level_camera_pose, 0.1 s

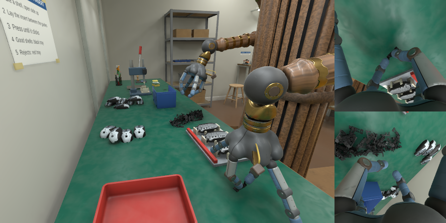R 109 234 929, -43 89 -14, -90 -43 3, 23, tips 0 -21 179, 146 0 157, 0 22 179, -146 0 158. L 217 355 375, 3 100 9, -91 6 -40, 15, tips 0 18 179, 140 0 163, 0 -17 179, -140 0 163. Camera 401, -1 35 94, 100 1 0
R527559482457589486410457503023t500500500i500500500m500500500r500500500 L554589344503600509409506460015t500500500i500500500m500500500r500500500

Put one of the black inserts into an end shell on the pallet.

Rm500500499 L554586344503600509409506460012t500498499m500502499
